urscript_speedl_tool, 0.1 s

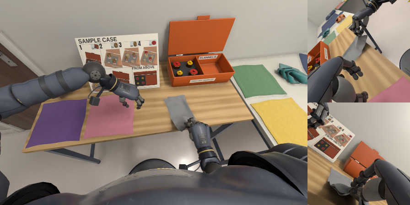R 164 541 216, -10 70 70, -9 -71 70, 0, tips 14 39 125, 25 48 125, 7 51 126, -10 43 56, -22 42 51. L -100 492 289, 1 100 0, -100 1 3, 36, tips 15 -22 124, 24 -72 125, 7 -72 125, -10 -40 66, -21 -39 60. Base. Head -8 58. Camera 1455, 0 85 53, 100 0 0

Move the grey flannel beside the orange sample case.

speedl(in_tool([0.000, 0.000, 0.000, 0.00, 0.00, 0.00]), a=5) # right
rq_move(254) # right
set_thumb([0.000, 0.000, 0.000]) # right
set_index([0.000, 0.000, 0.000]) # right
set_middle([0.000, 0.000, 0.000]) # right
set_ring([0.000, 0.000, 0.000]) # right
set_little([0.000, 0.000, 0.000]) # right
speedl(in_tool([0.000, 0.000, 0.000, 0.00, 0.00, 0.00]), a=5) # left
rq_move(161) # left
set_thumb([0.000, 0.000, 0.000]) # left
set_index([0.000, 0.000, 0.000]) # left
set_middle([0.000, 0.000, 0.000]) # left
set_ring([0.000, 0.000, 0.000]) # left
set_little([0.000, 0.000, 0.000]) # left
set_base([0.000, 0.000, 0.00])
set_head([0.00, 0.00])
